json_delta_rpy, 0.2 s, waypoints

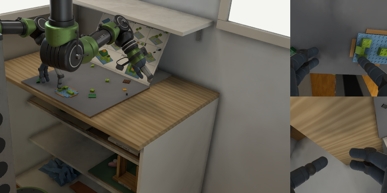R 470 -248 140, 45 -21 -87, 42 91 1, 35, tips 0 -27 129, 12 26 130, -12 26 130. L 316 142 37, 0 -3 -100, 0 -100 3, 73, tips 0 45 146, 12 -45 147, -12 -45 147. Base. Camera -642 -1063 779, 71 53 -46, 62 -78 8

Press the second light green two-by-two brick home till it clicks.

{"right": {"position": {"x": 1.4, "y": 0.0, "z": -0.2}, "rotation": {"roll": 0.0, "pitch": 0.1, "yaw": 0.0}, "thumb": {"thumb_x": 0.0, "thumb_y": -0.2, "thumb_z": 0.1}, "index": {"index_x": 0.0, "index_y": 0.3, "index_z": 0.1}, "middle": {"middle_x": 0.0, "middle_y": 0.3, "middle_z": 0.1}}, "left": {"position": {"x": -0.1, "y": -0.5, "z": 8.5}, "rotation": {"roll": 2.6, "pitch": 0.3, "yaw": 0.3}, "grip": 0.61, "thumb": {"thumb_x": 0.0, "thumb_y": 2.9, "thumb_z": 1.1}, "index": {"index_x": 0.0, "index_y": 0.0, "index_z": 0.1}, "middle": {"middle_x": 0.0, "middle_y": 0.1, "middle_z": 0.1}}, "base": {"forward": 0.0, "left": -0.1, "turn_left": 0.0}}
